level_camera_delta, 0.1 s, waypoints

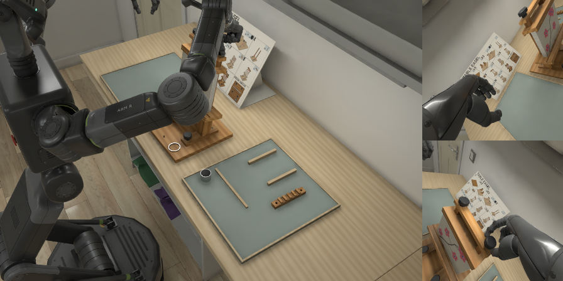R 29 655 1083, -10 99 4, 46 1 89, 4, tips -1 34 124, 32 61 125, 6 45 69, -10 42 62, -22 40 55. L -257 697 1434, 0 100 0, -100 0 -3, 37, tips 15 -21 124, 21 -73 125, 4 -73 125, -12 -73 122, -27 -75 109. Base. Camera 1887, 0 70 71, 100 0 0

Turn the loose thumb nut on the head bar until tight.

R500499499500499500496t515504498i489496498m500500499r500500500l500500499 L500500500500500500501t500500500i500501500m500500500r500500500l500500500 B500500500
